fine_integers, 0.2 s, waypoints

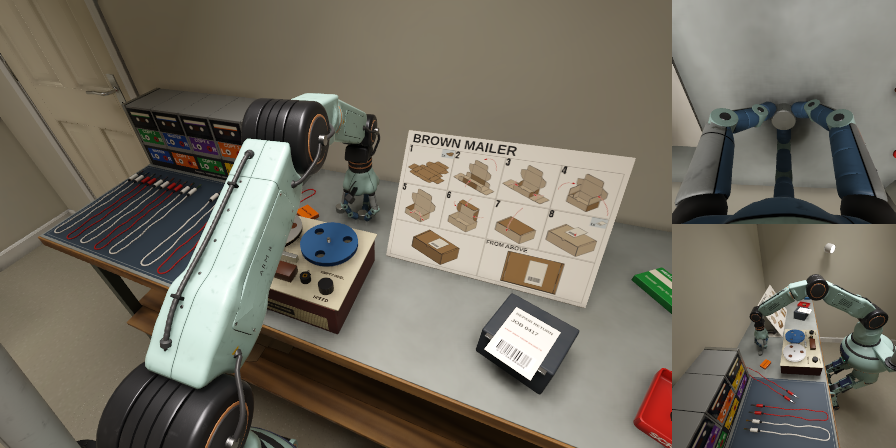R 612 -8 834, -1 0 -100, 51 86 -1, 21, tips 0 -18 145, 15 9 146, -17 9 146. Base. Camera -108 -242 1454, 69 31 -65, 33 -94 -8
61156,-836,83386,-8342,-30201,84,2099,0,-1841,14548,1542,904,14566,-1671,944,14555,0,0,0

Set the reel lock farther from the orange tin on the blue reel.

61156,-837,84786,-8342,-30200,87,599,0,39,13543,-831,-486,12978,852,-491,12926,17,-3,-1
